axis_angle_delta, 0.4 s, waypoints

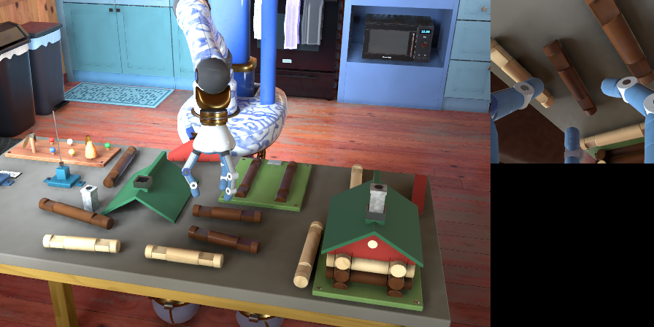R 662 159 119, 20 5 -98, -37 93 -3, 68, tips 0 -42 147, 37 21 147, -37 21 147. Base. Camera 1694 444 710, -88 -19 -44, -21 98 0

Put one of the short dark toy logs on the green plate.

position: 2.7 2.7 -2.3; rotation: 0.86 -0.43 -0.28 7.3; gripper: 6.8; thumb: 0.0 0.0 0.0; index: 0.0 0.0 0.0; middle: 0.0 0.0 0.0
base: 0.0 0.0 0.0
